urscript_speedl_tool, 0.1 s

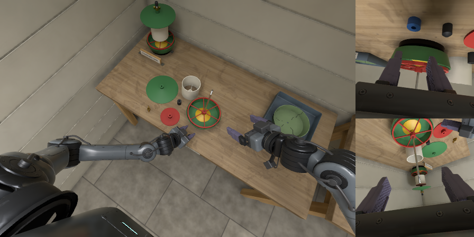R 237 563 193, -32 71 63, -89 0 -46, 94. L 59 824 245, 56 66 49, -66 0 75, 46. Base. Camera 905, 0 93 36, 100 0 0

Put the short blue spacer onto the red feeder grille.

speedl(in_tool([0.000, 0.000, 0.000, 0.00, 0.00, 0.00]), a=5) # right
rq_move(0) # right
speedl(in_tool([0.117, -0.033, -0.023, -0.02, 0.08, 0.04]), a=5) # left
rq_move(131) # left
set_base([0.000, 0.000, 0.00])
